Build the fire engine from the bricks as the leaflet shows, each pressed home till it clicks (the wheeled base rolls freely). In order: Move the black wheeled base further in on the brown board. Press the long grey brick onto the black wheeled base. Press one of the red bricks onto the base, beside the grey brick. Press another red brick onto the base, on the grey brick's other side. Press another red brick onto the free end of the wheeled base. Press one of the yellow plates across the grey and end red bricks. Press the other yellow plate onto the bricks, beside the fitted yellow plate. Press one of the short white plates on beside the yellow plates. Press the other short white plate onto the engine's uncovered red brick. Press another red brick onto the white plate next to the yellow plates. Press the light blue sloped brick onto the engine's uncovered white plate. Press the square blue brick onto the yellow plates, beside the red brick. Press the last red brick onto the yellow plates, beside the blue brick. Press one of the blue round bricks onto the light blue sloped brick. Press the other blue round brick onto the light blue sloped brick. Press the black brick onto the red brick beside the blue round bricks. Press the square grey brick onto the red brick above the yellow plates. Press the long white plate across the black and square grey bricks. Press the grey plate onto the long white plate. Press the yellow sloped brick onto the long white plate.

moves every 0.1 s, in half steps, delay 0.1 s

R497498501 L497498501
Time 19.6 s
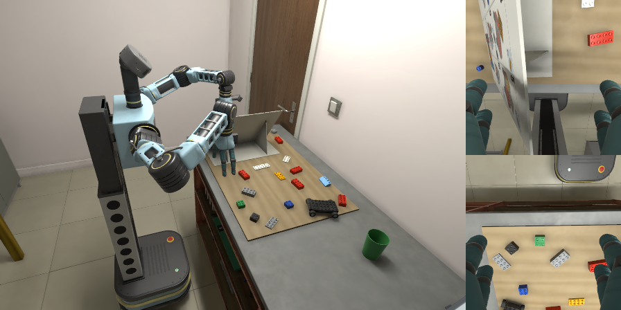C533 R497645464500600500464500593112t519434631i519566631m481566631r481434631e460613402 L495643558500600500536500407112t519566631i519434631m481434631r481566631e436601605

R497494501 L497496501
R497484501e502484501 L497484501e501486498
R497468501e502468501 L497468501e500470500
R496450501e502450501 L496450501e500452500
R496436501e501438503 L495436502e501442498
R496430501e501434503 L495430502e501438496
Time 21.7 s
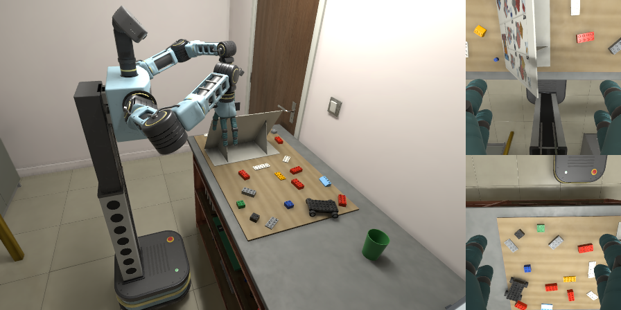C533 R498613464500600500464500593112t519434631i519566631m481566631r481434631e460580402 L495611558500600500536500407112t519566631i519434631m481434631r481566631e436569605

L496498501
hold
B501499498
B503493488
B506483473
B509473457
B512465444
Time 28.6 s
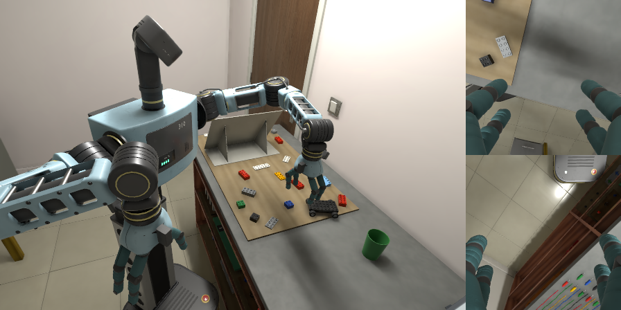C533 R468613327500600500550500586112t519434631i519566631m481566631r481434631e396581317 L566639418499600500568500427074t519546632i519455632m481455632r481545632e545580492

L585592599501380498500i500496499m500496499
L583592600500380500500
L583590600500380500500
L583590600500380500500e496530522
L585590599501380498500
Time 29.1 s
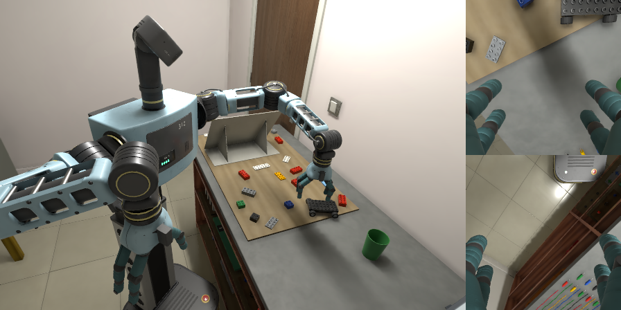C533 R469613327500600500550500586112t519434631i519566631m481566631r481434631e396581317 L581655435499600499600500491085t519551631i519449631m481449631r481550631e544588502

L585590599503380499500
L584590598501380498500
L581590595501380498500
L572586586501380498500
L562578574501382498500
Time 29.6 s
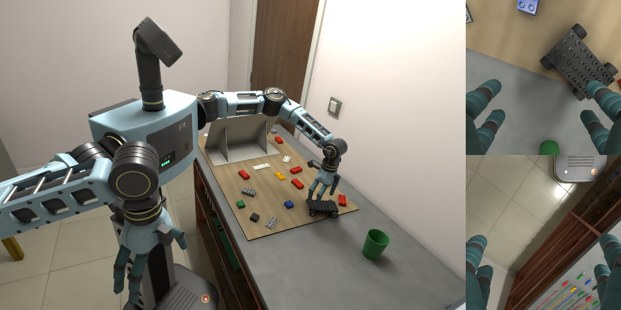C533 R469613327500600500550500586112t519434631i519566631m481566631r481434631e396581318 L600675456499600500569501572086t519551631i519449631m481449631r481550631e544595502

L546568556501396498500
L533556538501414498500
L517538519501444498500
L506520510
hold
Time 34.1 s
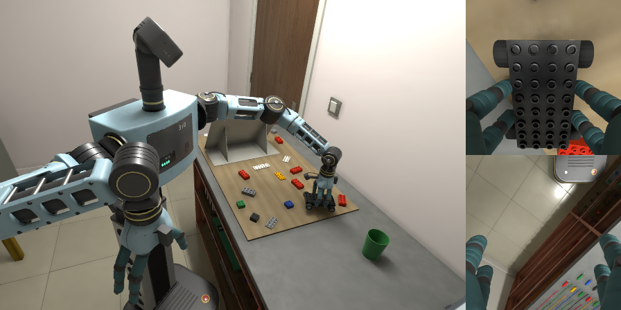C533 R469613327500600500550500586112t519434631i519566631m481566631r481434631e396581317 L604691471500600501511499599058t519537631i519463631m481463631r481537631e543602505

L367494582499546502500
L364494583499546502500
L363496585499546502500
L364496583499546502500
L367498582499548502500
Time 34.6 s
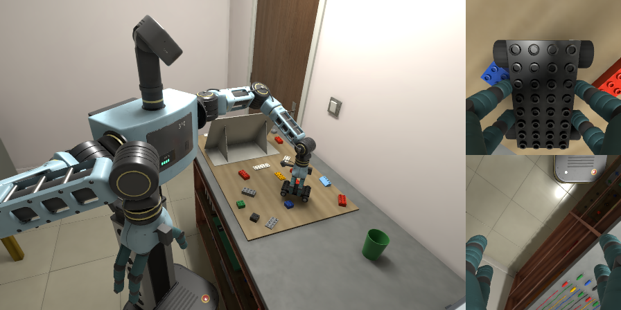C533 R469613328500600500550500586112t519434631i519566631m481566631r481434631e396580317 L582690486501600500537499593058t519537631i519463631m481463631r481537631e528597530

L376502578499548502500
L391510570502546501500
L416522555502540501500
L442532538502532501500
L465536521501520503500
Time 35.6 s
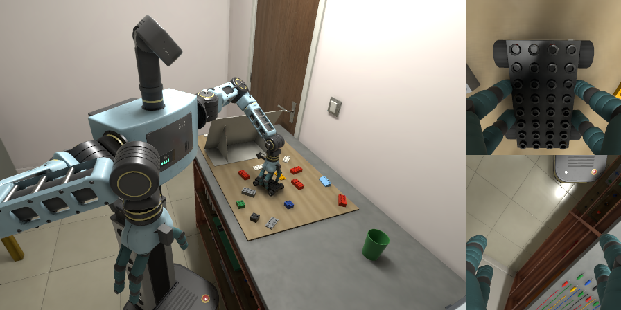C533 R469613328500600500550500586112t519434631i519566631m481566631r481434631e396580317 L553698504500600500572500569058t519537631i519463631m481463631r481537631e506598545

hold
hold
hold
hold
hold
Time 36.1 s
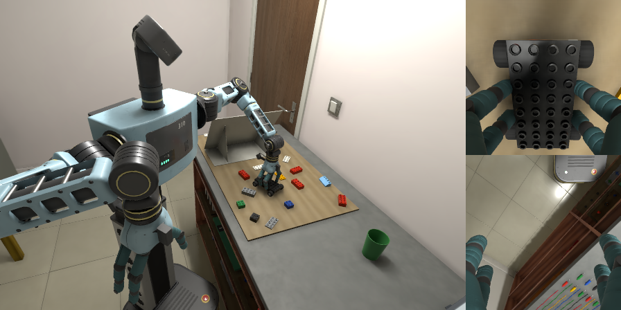C533 R469613328500600500550500586112t519434631i519566631m481566631r481434631e396580317 L553698504500600500572500569058t519537631i519463631m481463631r481537631e506598545

hold
hold
Lt500493500i500511499m500511499r500490499
L500498500t500499500i500499500m500501500r500501500
Lt500502500i500498500m500498500r500502500
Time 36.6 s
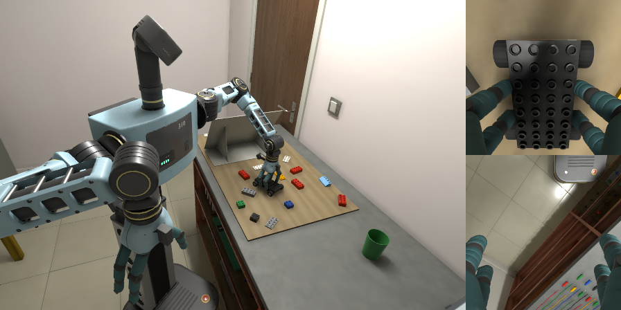C533 R469613328500600500550500586112t519434631i519566631m481566631r481434631e396580317 L553698504500600500572500569058t519537631i519463631m481463631r481537631e506598545

Lt500504500i500496500m500496500r500504500
Lt500511500i500490500m500490500r500510500
L497498501t500514500i500486500m500486500r500513500
Lt500510500i500490500m500490500r500510500
Lt500504500i500495500
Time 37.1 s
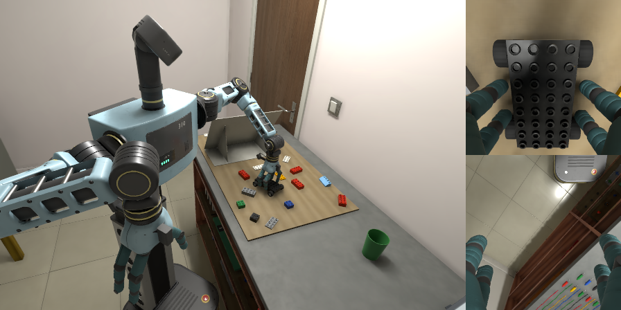C533 R469613328500600500550500586112t519434631i519566631m481566631r481434631e396580317 L553698504500600500572500569077t519547631i519454631m481454631r481546631e507598545

Lm500499500
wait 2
L497496501
L497488501
L497476501
L498464499
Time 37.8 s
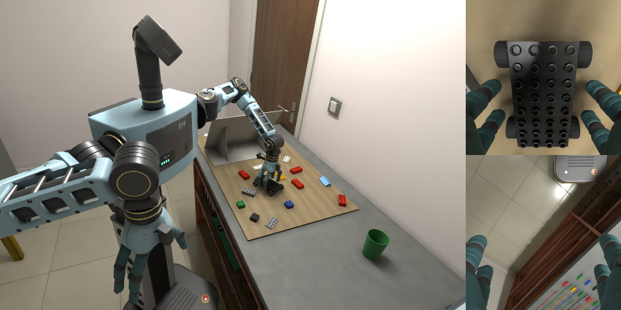C533 R469613328500600500550500586112t519434631i519566631m481566631r481434631e396580317 L553698504500600500572500569086t519551631i519449631m481449631r481551631e506598546

L498456499
L489458495498510499500
L471470482496526498500
L449482469495550496500
L430490455494574495500e466496510
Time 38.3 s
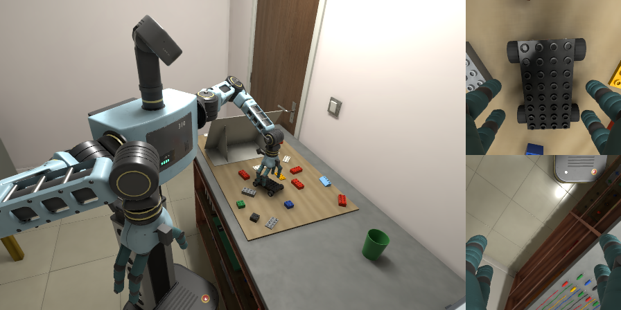C533 R469613328500600500550500586112t519434631i519566631m481566631r481434631e396580317 L552691504500600499575500566086t519551631i519449631m481449631r481551631e501597548

L417494447491592496500e466496510
L407496440488600497500e471494508
L409500440487604498500e482492505
L415508446487606500500e497492501
L433516454488598501500e513496495
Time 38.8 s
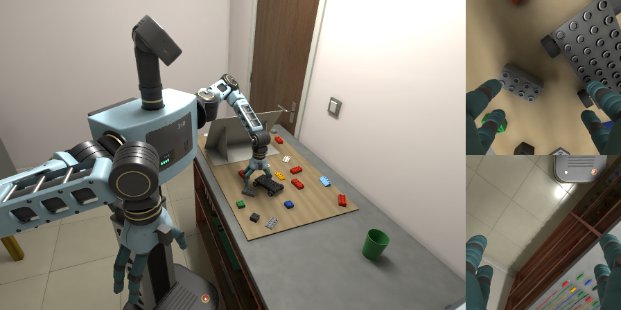C533 R469613328500600500550500586112t519434631i519566631m481566631r481434631e396580317 L535690492501600492600500507086t519551631i519449631m481449631r481551631e496596549

L451526468490584502500
L469526481492562503500
L482518491
hold
L496502498
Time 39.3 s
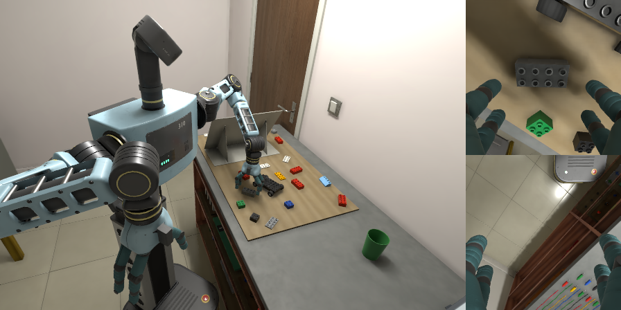C533 R469613327500600500550500586112t519434631i519566631m481566631r481434631e396580317 L527694487495599488592500462086t519551631i519449631m481449631r481551631e499596548

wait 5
L499500502
hold
hold
hold
L496522503500502500500t500495500i500505500m500505500r500495500
L495540502
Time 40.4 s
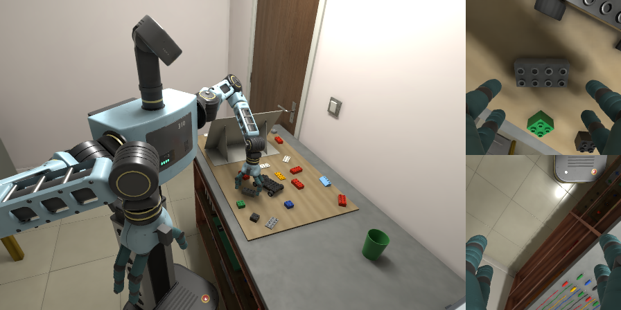C533 R469613327500600500550500586112t519434631i519566631m481566631r481434631e396580317 L527694487494599487592500460086t519551631i519449631m481449631r481551631e500596548

L495546502t500495500
L496536503t500499500i500501500m500501500r500499500
L497520501t500494500i500509500m500509500r500491500
Lt500499500i500501500m500501500r500499500
Lt500494500i500508500m500508500r500492500
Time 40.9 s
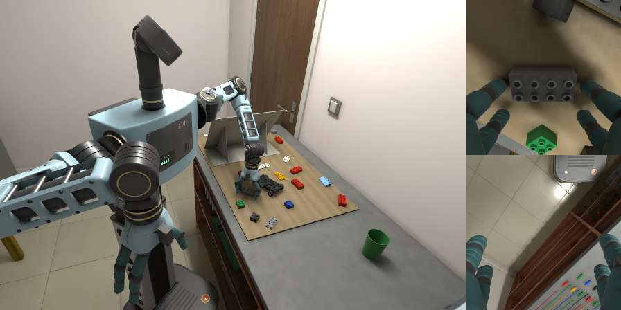C533 R469613327500600500550500586112t519434631i519566631m481566631r481434631e396580317 L527701487494599487591500459072t519544631i519456631m481456631r481544631e505597546

Lt500501500i500498500m500498500r500502500
hold
Lt500503500
Lt500494500i500506500m500506500r500494500
Lt500488500i500511500m500511500r500489500
Lt500488500i500511500m500511500r500489500
Lt500488500i500511500m500511500r500489500
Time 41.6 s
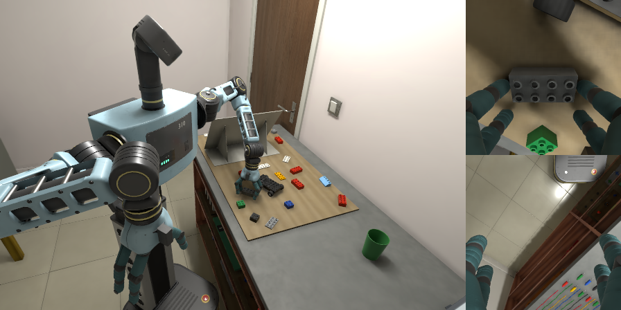C533 R469613327500600500550500586112t519434631i519566631m481566631r481434631e396580317 L526701487494599488591500459063t519539631i519460631m481460631r481540631e505597546

Lt500502500i500499500m500512500r500488500
Lm500512500r500488500
Lt500499499m500506499r500494499
Lt500486498i500517498m500513496r500487496
Lt500474494i500535491m500526488r500474488
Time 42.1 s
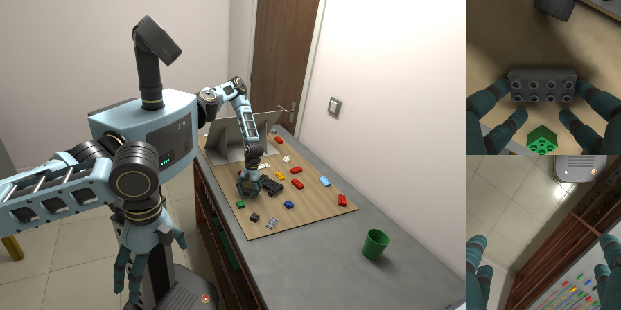C533 R469613327500600500550500586112t519434631i519566631m481566631r481434631e396580317 L526701487494599488591500459062t519538631i519459632m481476631r481524631e505597546

L500492500t500469490i500546484m500535481r500465481
L500482500t500471491i500546484m500527485r500473485
L497466501t500469490i500549482m500517491r500483491
L499452502498496499500i500548482
L511444505498482499500
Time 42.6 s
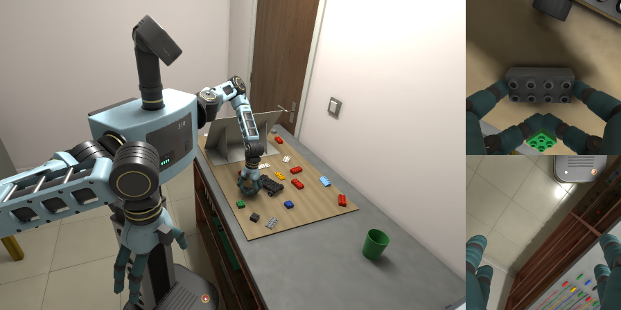C533 R469613327500600500550500586112t519434631i519566631m481566631r481434631e396580317 L527700487494599488591500459056t519533630i519460631m481495624r481505623e503596547

L530446512500462500500
L556456522500436500500
L583468531500416500500
L602480538500402500500
L611490540500398500500
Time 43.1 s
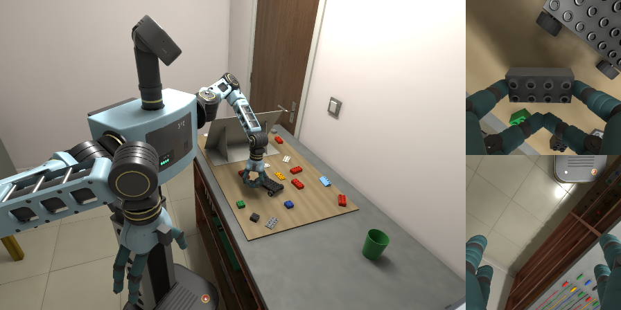C533 R468613327500600500550500586112t519434631i519566631m481566631r481434631e396580317 L532690489497599486598500480056t519533630i519460631m481495625r481505625e496595549

L608498539500394500500
L596502535500396500500
L577506528501408498500
L558510522501426498500
L536508513501452498500
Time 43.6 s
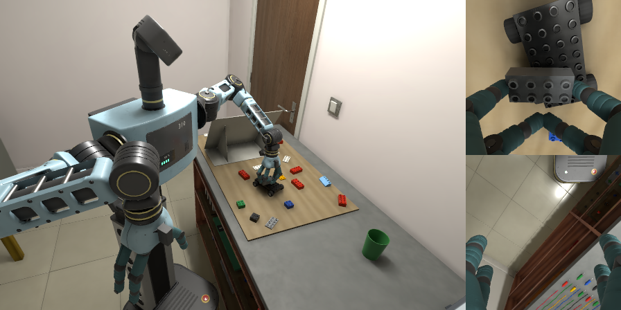C533 R469613328500600500550500586112t519434631i519566631m481566631r481434631e396580317 L554689496506599488585501552056t519533630i519460631m481495625r481505625e502596547

hold
hold
L499500502
hold
hold
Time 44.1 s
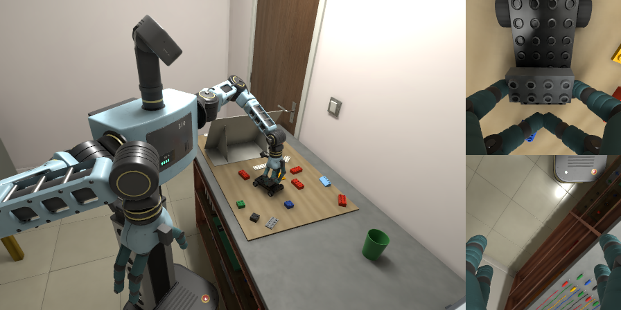C533 R469613328500600500550500586112t519434631i519566631m481566631r481434631e396580317 L559691498509599490573500569056t519533630i519460631m481495625r481505625e504596547

L500504504498500499500
L502508505497500501500
L502510505
L500510504
L499508502499500502500
L499506502
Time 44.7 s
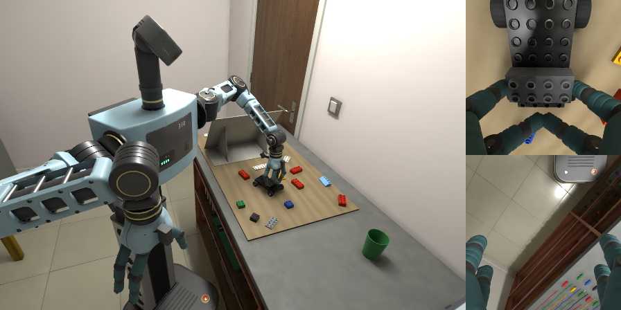C533 R469613328500600500550500586112t519434631i519566631m481566631r481434631e396580317 L559692499509599489573501569056t519533630i519460631m481495625r481505625e505596546

L497510501
L499516502
L500522500
L502528501
L502528501
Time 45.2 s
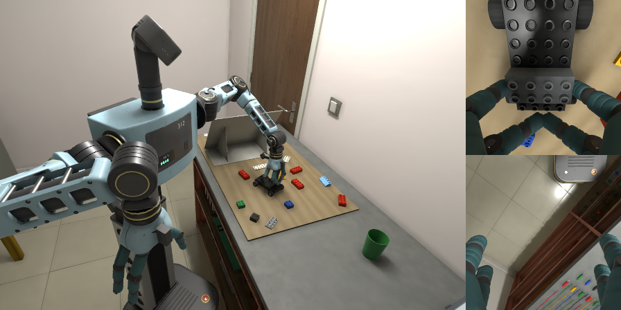C533 R468613327500600500550500586112t519434631i519566631m481566631r481434631e396580317 L559693499508599489572502569056t519533630i519460631m481495625r481505625e506596546

L499522502
L499514502
L496506503
L496500503
L496496503
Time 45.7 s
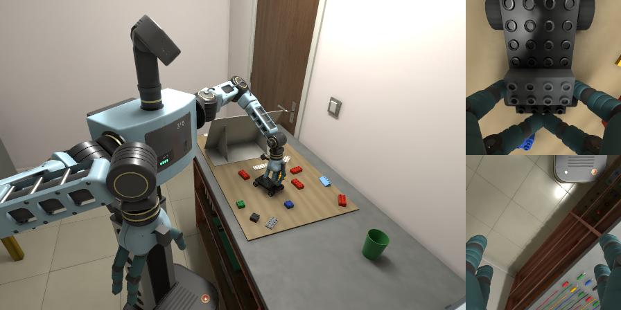C533 R468613327500600500550500586112t519434631i519566631m481566631r481434631e396580317 L560694499508599489572502569056t518533630i519460631m481495625r481505625e507597545

hold
hold
hold
hold
hold
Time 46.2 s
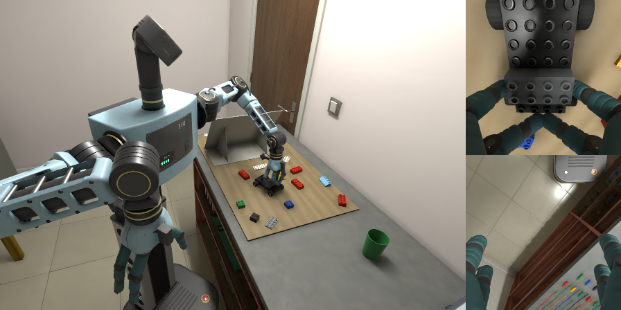C533 R469613327500600500550500586112t519434631i519566631m481566631r481434631e396580317 L559694499508599489572502569056t519533630i519460631m481495625r481505625e506597546

hold
L498496499t500476494i500538490m500513493r500487493
Lt500492499i500513499m500505498r500496498
L498494499t500501500i500499500m500499500r500501500
L498492499t500503500i500497500m500497500r500503500
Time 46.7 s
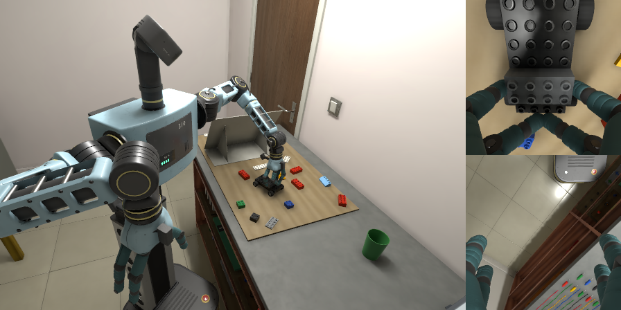C533 R469613328500600500550500586112t519434631i519566631m481566631r481434631e396580317 L559694499508599489572502569057t519533630i519460631m481495625r481505625e506596546

L497480501t500505500i500496500m500495500r500504500e484502506
L501468503500498500500t500517500i500484500m500468505r500531505e483502507
L524464509501480498500t500521500i500480499m500461506r500539506e489504504
L554464522504460497500t500513501i500487500m500464505r500536505
L588462534504430497500t500503500i500498499m500478501r500523501
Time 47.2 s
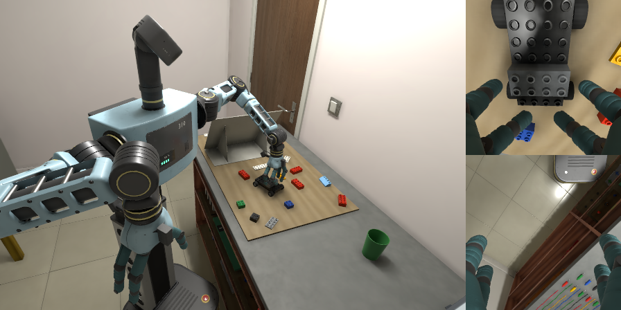C533 R469613328500600500550500586112t519434631i519566631m481566631r481434631e396580317 L560691499508599489572502569077t519544631i519450631m481480629r481519628e504597547

L615460542503408499500i500506500m500489499
L632462548501392498500t500498500i500508500
L638474551500386500500m500497500r500503500
L622506546501382498500
L598540536501384498500
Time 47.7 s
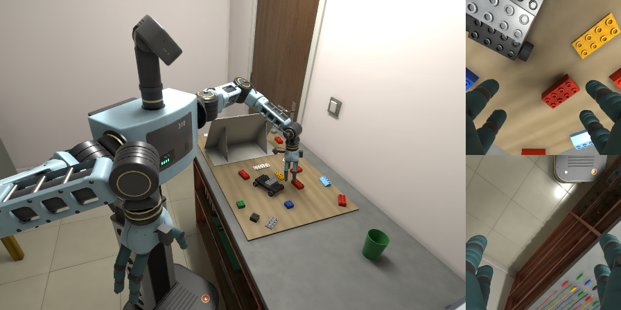C533 R469613328500600500550500586112t519434631i519566631m481566631r481434631e396580317 L582683507513599497521500598087t519551631i519447631m481450631r481550631e513597542

L564564524501398498500
L536568513502416496500
L513550506502446496500
L501528503501470498500
L497510501
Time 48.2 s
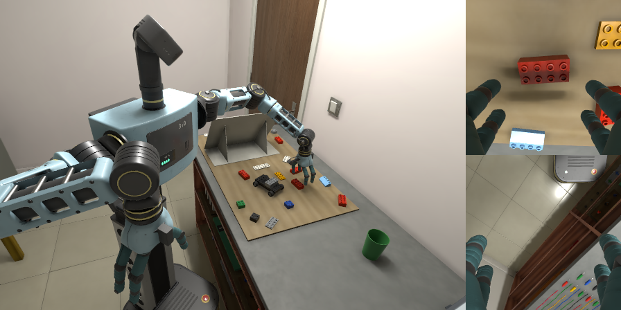C533 R469613328500600500550500586112t519434631i519566631m481566631r481434631e396580317 L595692512512599505460500592086t519551631i519448631m481449631r481551631e526600532

hold
hold
hold
L496520500t500495500i500505500m500504500r500496500
L495538502
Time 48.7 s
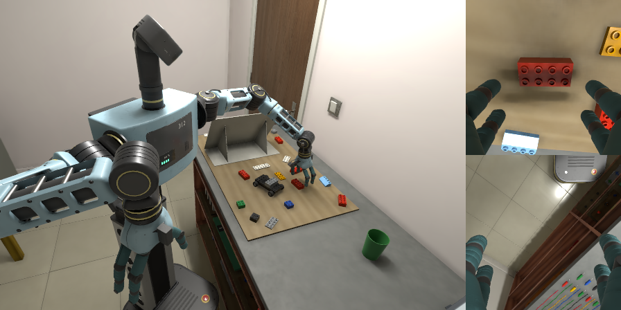C533 R469613328500600500550500586112t519434631i519566631m481566631r481434631e396580317 L595694512512599506452500588086t519551631i519449631m481449631r481551631e527600531

L493544501t500495500i500505500m500504500r500496500
L495536502t500499500i500502500m500501500r500499500
Lt500494500i500509500m500509500r500491500
Lt500499500i500502500m500502500r500498500
Lt500495500i500508500m500507500r500493500
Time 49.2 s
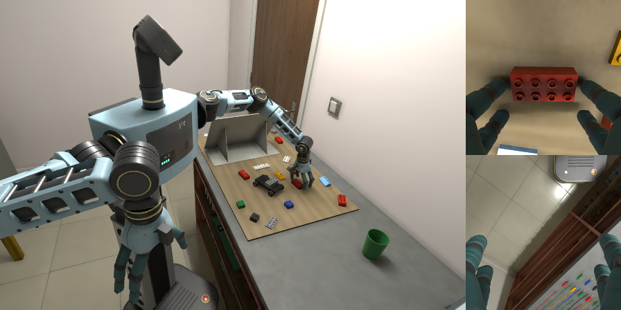C533 R469613328500600500550500586112t519434631i519566631m481566631r481434631e396580317 L595701513512599506452500588072t519544631i519456631m481455631r481545631e528602529

Lt500502500i500498500m500498500r500502500
hold
hold
Lt500488500i500512500m500511500r500489500
Lt500488500i500512500m500511500r500489500
Lt500488500i500512500m500511500r500489500
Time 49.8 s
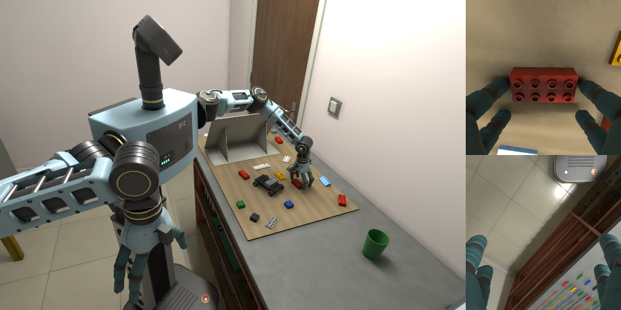C533 R469613328500600500550500586112t519434631i519566631m481566631r481434631e396580317 L595701513512599506452500588070t519543631i519457631m481457631r481543631e529602529

Lt500501500i500499500m500511500r500489500
Lm500512500r500488500
Lm500512500r500488500
Lt500494499i500508499m500506498r500494498
Lt500483497i500525496m500519493r500481493
